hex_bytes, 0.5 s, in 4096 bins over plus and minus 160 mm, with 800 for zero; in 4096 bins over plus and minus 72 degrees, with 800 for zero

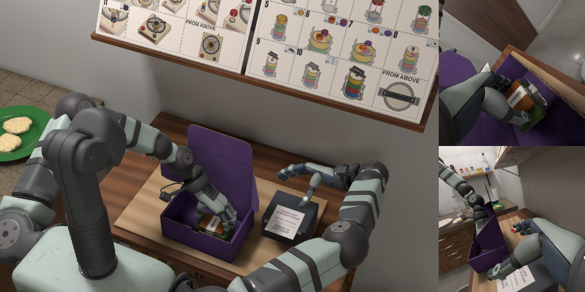R 168 1092 987, -80 49 -34, -39 1 92, 81, tips 13 -15 101, 18 94 102, 3 94 103, -11 94 100. L -21 1220 987, 0 100 0, -89 1 46, 67, tips 13 -1 105, 18 -81 106, 4 -80 105, -11 -80 102. Base. Camera 1286, 0 69 72, 100 1 0

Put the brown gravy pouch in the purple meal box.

8008008008008008000008008008008008008008008008008008008007FE7FC8018008008000007F48A87E78017977EC80078880B7FF7B7801800800800
